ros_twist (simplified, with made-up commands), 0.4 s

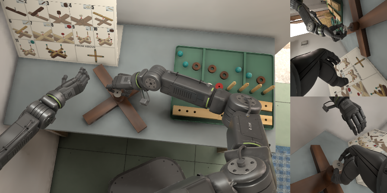R 486 -51 81, -5 31 -95, 64 74 21, 14, tips 14 21 90, 15 57 92, 5 37 54, -8 34 49, -18 34 45. L 578 64 175, 83 -21 -51, 26 97 2, 49, tips 13 -8 104, 18 -70 106, 3 -70 105, -10 -71 102, -23 -73 91. Base. Camera 186 -37 1130, 23 -10 -97, -40 -92 0

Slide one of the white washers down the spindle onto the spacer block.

right_twist: {linear: {x: -0.001, y: -0.001, z: -0.012}, angular: {x: 0.05, y: 0.01, z: 0.00}}
right_gripper: {position: 0.000}
right_thumb: {thumb_x: 0.000, thumb_y: 0.000, thumb_z: 0.000}
right_index: {index_x: 0.000, index_y: 0.000, index_z: 0.000}
right_middle: {middle_x: 0.000, middle_y: 0.000, middle_z: 0.000}
right_ring: {ring_x: 0.000, ring_y: 0.000, ring_z: 0.000}
right_little: {little_x: 0.000, little_y: 0.000, little_z: 0.000}
left_twist: {linear: {x: 0.000, y: 0.000, z: 0.000}, angular: {x: 0.00, y: 0.00, z: 0.00}}
left_gripper: {position: 0.049}
left_thumb: {thumb_x: 0.000, thumb_y: 0.000, thumb_z: 0.000}
left_index: {index_x: 0.000, index_y: 0.000, index_z: 0.000}
left_middle: {middle_x: 0.000, middle_y: 0.000, middle_z: 0.000}
left_ring: {ring_x: 0.000, ring_y: 0.000, ring_z: 0.000}
left_little: {little_x: 0.000, little_y: 0.000, little_z: 0.000}
cmd_vel: {linear: {x: 0.000, y: 0.000}, angular: {z: 0.000}}
